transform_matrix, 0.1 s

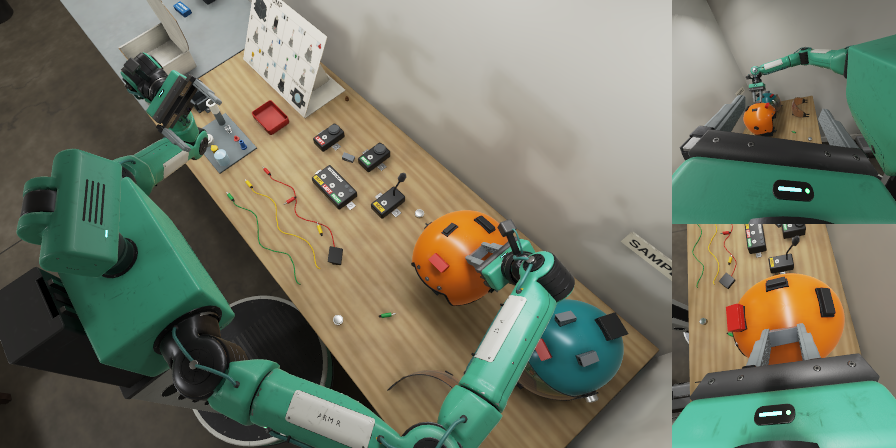R 652 -374 274, 6 65 -76, 100 -2 6, 38. L 327 162 524, 14 -99 -7, -90 -9 -43, 110. Base. Camera 252 -543 1205, 19 42 -89, 78 -61 -12
right matrix: -0.027 0.998 0.059 0.652 0.759 -0.018 0.651 -0.374 0.651 0.062 -0.757 0.274; gripper: 0.038
left matrix: -0.418 -0.898 0.135 0.327 -0.122 -0.092 -0.988 0.162 0.900 -0.429 -0.071 0.524; gripper: 0.110
base: 0.000 0.000 0.000

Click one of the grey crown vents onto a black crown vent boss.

right matrix: -0.025 0.999 0.047 0.652 0.762 -0.012 0.647 -0.362 0.647 0.052 -0.761 0.253; gripper: 0.028
left matrix: -0.417 -0.899 0.135 0.329 -0.121 -0.093 -0.988 0.162 0.901 -0.428 -0.070 0.524
